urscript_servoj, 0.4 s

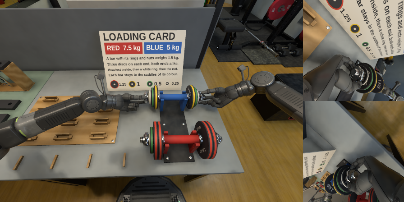R joints 53 65 -55 87 126 -69 91, 479 -250 887, 0 100 -1, 12 -1 -99, 42, tips 12 19 124, 25 74 125, 7 78 126, -10 43 56, -22 42 51. L joints 59 49 -74 109 83 -29 120, 472 17 881, 0 -100 0, -54 0 84, 42, tips 20 -18 124, 22 -77 126, 5 -72 125, -10 -42 56, -22 -41 51. Torso joints 242. Base. Head -2 47. Camera 116 -3 1323, 61 -2 -79, -3 -100 0
servoj([0.9175, 1.1362, -0.9523, 1.5162, 2.1937, -1.2060, 1.5947]) # right
rq_move(142) # right
set_thumb([0.012, 0.019, 0.124]) # right
set_index([0.025, 0.074, 0.125]) # right
set_middle([0.007, 0.078, 0.126]) # right
set_ring([-0.010, 0.043, 0.056]) # right
set_little([-0.022, 0.042, 0.051]) # right
servoj([1.0359, 0.8538, -1.2867, 1.9064, 1.4499, -0.5060, 2.0895]) # left
rq_move(145) # left
set_thumb([0.020, -0.018, 0.124]) # left
set_index([0.022, -0.077, 0.126]) # left
set_middle([0.005, -0.072, 0.125]) # left
set_ring([-0.010, -0.042, 0.056]) # left
set_little([-0.022, -0.041, 0.051]) # left
set_torso([0.242])
set_base([0.000, 0.000, 0.0000])
set_head([-0.0316, 0.8192])

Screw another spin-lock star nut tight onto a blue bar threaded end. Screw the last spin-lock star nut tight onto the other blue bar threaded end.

servoj([0.9153, 1.1396, -0.9559, 1.5176, 2.1994, -1.2193, 1.6069]) # right
rq_move(182) # right
set_thumb([0.025, 0.050, 0.115]) # right
set_index([0.022, 0.059, 0.121]) # right
set_middle([0.006, 0.059, 0.120]) # right
set_ring([-0.011, 0.044, 0.055]) # right
servoj([0.9968, 0.8600, -1.2764, 1.9243, 1.3027, -0.4180, 2.0860]) # left
rq_move(194) # left
set_thumb([0.010, -0.049, 0.115]) # left
set_index([0.023, -0.058, 0.122]) # left
set_middle([0.006, -0.060, 0.121]) # left
set_ring([-0.011, -0.043, 0.056]) # left
set_little([-0.021, -0.041, 0.051]) # left
set_base([0.000, 0.000, -0.0001])
